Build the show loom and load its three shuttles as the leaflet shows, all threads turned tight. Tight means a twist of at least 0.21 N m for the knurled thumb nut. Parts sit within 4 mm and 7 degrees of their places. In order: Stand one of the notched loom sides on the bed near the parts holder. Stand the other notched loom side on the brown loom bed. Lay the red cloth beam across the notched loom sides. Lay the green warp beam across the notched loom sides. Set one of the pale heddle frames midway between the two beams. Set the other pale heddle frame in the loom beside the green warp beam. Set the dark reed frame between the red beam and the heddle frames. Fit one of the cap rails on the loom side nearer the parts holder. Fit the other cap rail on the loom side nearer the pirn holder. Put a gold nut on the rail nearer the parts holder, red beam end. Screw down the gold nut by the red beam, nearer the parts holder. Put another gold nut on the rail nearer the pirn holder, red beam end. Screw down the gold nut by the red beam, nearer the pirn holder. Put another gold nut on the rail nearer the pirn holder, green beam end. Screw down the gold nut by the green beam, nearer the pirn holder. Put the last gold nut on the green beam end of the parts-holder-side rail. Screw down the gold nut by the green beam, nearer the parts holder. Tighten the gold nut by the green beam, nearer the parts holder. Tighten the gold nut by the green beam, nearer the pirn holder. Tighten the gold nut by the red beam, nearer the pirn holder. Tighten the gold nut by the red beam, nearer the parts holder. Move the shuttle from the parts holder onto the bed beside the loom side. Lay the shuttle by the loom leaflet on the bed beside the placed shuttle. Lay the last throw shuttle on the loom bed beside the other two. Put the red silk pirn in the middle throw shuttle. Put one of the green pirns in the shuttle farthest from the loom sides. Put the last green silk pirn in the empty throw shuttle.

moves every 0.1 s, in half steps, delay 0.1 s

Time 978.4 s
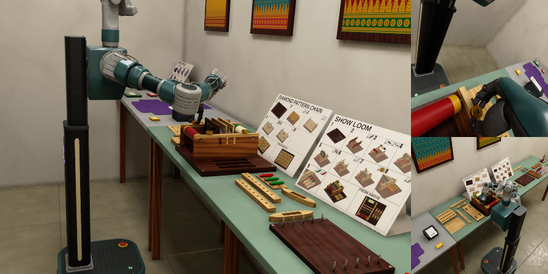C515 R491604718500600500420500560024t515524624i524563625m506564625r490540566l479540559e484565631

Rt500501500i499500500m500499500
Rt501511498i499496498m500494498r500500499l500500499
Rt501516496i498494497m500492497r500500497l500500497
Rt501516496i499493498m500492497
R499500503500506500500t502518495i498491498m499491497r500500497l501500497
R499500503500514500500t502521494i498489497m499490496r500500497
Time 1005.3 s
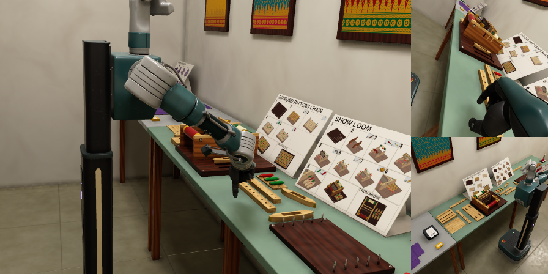C515 R529624562503599516514483598020t515523624i515571626m507544574r490540566l478539559e468534499

R577502532498532501500
R581504535498536501500
R583502536498538501500
R584502538500538500500
R586500537500538500500
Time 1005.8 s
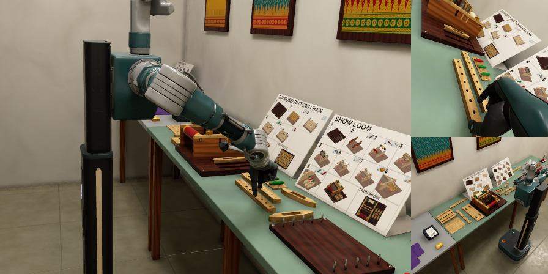C515 R549625570505599513541486590023t515520624i515573626m507544574r490540566l478539559e480539501

R586502537498538501500
R584502538498538501500
R584502538497538499500
R578500534497536499500
R567500530498532501500
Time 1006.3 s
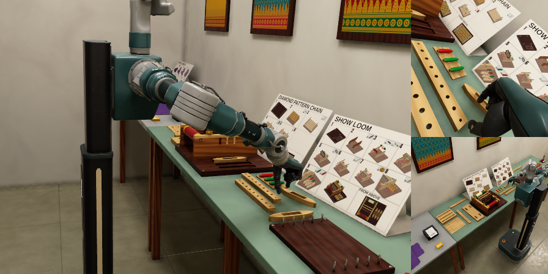C515 R571626579508599510568487572023t515520624i515573626m507544574r490540566l478539559e495549506

R548500520500524500500
R532500512499516498500
R514498507499510498500
hold
hold
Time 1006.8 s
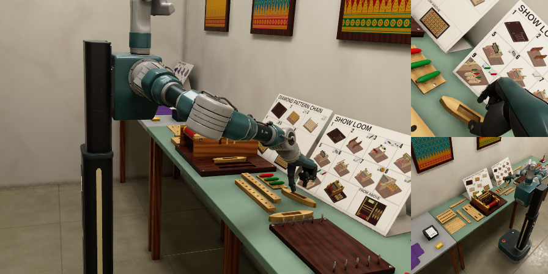C515 R583626583510599508581487558023t515520624i515573626m507544574r490540566l478539559e503556511

hold
hold
hold
R494500501
hold
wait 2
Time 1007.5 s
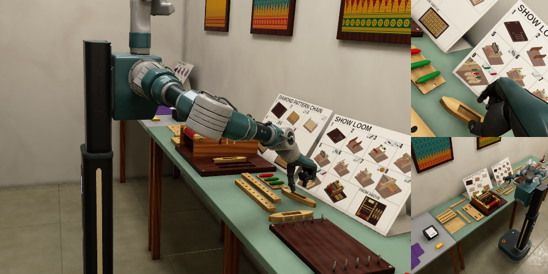C515 R583626583510599508581487558023t515520624i515573626m507544574r490540566l478539559e502555510

R498508501498498501500
R498518501
R499526503
R497528503
R497526503
R496520502
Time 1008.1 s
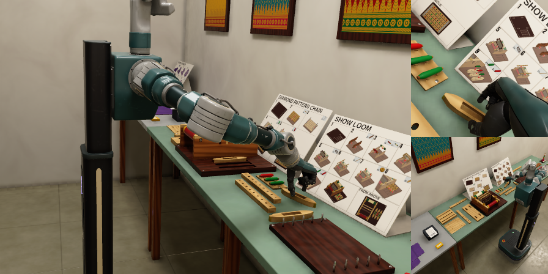C515 R583631583509599507580488558023t515520624i515573626m507544574r490540566l478539559e504557511

R496512502
hold
hold
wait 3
R499496503
hold
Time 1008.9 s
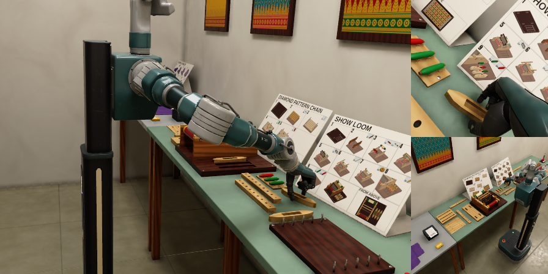C515 R583634583509599507580488558023t515520624i515573626m507544574r490540566l478539559e504558512

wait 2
Rt500506500i500494500
hold
Rt500506500i500494500
Rt500505500i500494500
Rt500501500i500494500
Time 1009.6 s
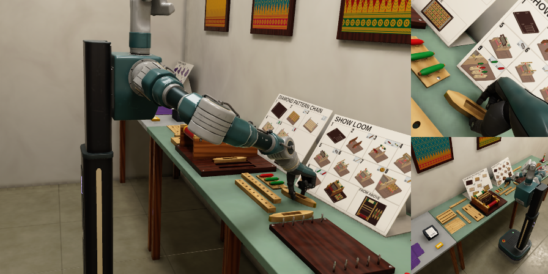C515 R583634583509599507580488558015t515526624i515568626m507544574r490540566l478539559e504558512

Rt500502499i500496499
Rt500507498i501493497m500500498r500500498l501500499
Rt501511497i502491497m500500497r500500497l501500497
R498490501m500500497r500500497
R496476502t501511498i501491498m500500497r500500497l501500497
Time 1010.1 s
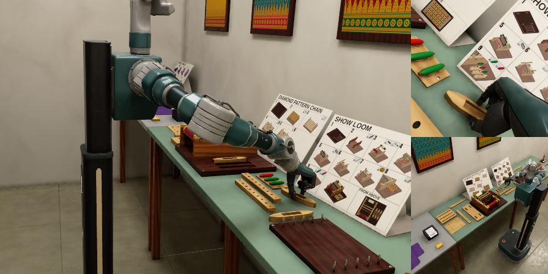C515 R583634583509599507580488558013t515526624i515565625m507544573r490540564l479539558e504558512

R490460513499494498500t501510498m500500497r500500497
R476456535500484500500m500500497r500500497l500500498
R464462553500474500500
R453476568500468500500m500500497r500500497l500500498e512498508
R448488577500464500500e518502512
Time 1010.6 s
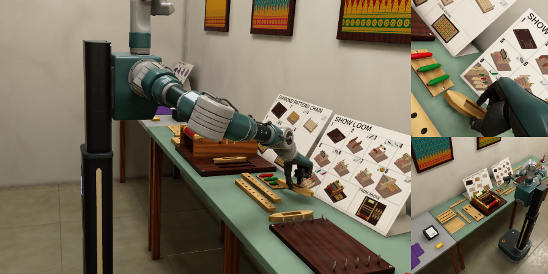C515 R580626589509599508574488566013t515527624i515565625m507544568r490540560l479540555e504556511

R447490580500462500500m500500497r500501497l500501498
R447492578500462500500
R446490576500462500500m500501497l500501499
R447490578500462500500r499501499l500501499
R448492577500462500500
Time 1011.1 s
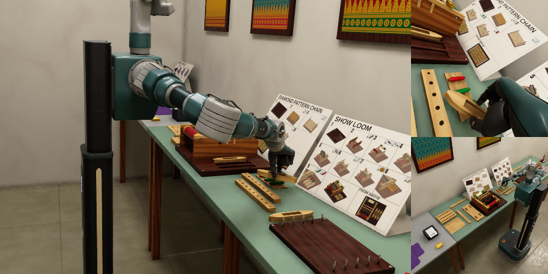C515 R566623608506599510549488587013t515527624i515565625m507544564r491541557l478541552e509559515

R448492577501462502500
R448492577501462502500r500502499
R447490578500462500500
R447492578500462500500e540516546
R447490578500464500500e539516550
